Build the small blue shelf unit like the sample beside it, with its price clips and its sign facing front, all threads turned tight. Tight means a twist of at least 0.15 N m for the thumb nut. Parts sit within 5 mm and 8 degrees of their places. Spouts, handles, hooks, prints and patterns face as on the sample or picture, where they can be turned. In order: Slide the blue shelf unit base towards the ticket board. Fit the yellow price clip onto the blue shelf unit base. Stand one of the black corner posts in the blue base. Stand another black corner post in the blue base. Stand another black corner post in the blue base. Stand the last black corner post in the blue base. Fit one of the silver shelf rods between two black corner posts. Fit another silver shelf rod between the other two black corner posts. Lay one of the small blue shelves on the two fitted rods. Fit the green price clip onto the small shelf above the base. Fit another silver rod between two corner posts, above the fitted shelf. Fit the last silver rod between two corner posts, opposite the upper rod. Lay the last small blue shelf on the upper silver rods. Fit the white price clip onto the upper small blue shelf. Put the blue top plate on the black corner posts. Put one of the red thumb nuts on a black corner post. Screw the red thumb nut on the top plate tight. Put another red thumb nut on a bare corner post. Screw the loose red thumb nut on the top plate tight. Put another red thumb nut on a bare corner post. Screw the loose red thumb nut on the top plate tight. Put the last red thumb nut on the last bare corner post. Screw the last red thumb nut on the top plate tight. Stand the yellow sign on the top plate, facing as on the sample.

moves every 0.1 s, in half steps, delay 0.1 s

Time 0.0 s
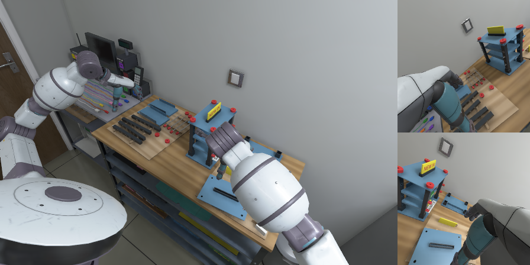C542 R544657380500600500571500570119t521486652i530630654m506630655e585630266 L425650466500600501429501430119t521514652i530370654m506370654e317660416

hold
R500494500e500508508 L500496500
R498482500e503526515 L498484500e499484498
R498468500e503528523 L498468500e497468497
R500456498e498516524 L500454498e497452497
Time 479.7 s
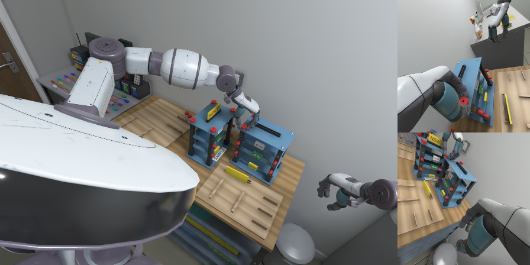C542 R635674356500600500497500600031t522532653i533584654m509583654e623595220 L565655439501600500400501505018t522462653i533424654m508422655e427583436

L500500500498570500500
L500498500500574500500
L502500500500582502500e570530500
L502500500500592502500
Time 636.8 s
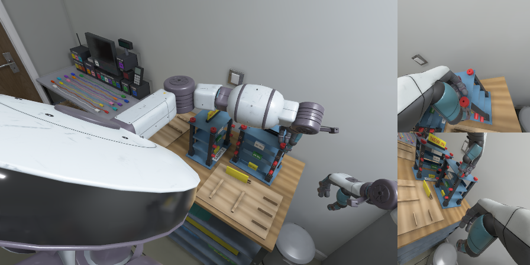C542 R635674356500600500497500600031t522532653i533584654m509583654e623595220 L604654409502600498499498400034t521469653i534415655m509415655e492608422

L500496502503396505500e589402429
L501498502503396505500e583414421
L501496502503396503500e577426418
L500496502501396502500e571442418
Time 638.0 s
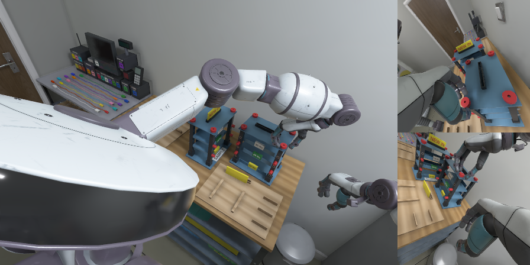C542 R635674356500600500497500600031t522532653i533584654m509583654e623595220 L604654409500600500596500472034t521469653i534415655m509415655e522580395

hold
Li500501500m500501500
L500504502t500496500i500504500m500505500
L500506502t500495500i500505500m500506500
L501508502t500495500i500505500m500506500
Lt500496500i500505500m500506500
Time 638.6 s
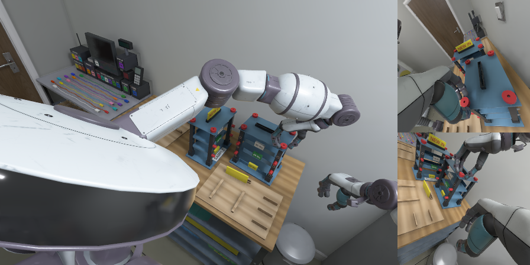C542 R635674356500600500497500600031t522532653i533584654m509583654e623595220 L604655409500600500596500472028t521467653i534418655m509419655e522580395

L500504500t500496500i500505500m500502500
Lt500496500i500505500m500500499
Lt500498500i500501500m500503499
L500500500500504500500t500494498i499503499m500505498
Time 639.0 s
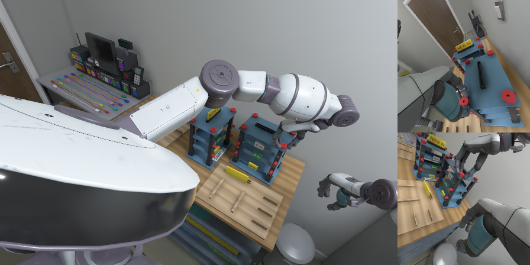C542 R635674356500600500497500600031t522532653i533584654m509583654e623595220 L604655410500600500596500472021t522463654i534423655m509422655e522581395

L500500500500522500500t501491497i499504498m500507498
L500500500500544500500e481470512
L500500500498572500500t500490497i499505498m500506498
L500500500498592500500i499506499m500507498e451446532
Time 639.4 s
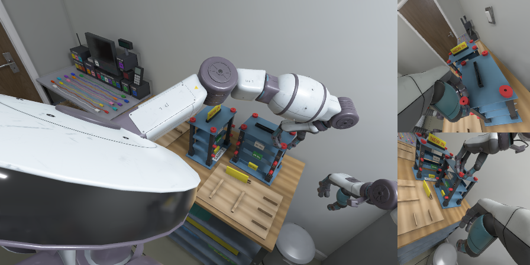C542 R635674356500600500497500600031t522532653i533584654m509583654e623595220 L604655409500600500590500457019t522462653i534423654m509423655e520578396

L500498498499602498500t500488497
L500498498500604498500t500487497i499507498m500508497e428448544
L500500500498604500500
L500500500498604500500t501486497e413466553
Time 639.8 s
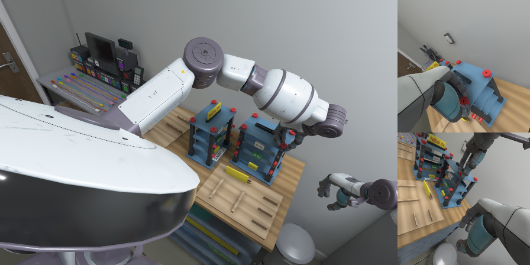C542 R635674356500600500497500600031t522532653i533583654m509583654e623595220 L604655409500600500539500408018t522462653i534424655m509423655e508567404

L498500500499604498500
L499500498499604498500e403496561
L500500500496606499500e404508559
L500500500496604499500
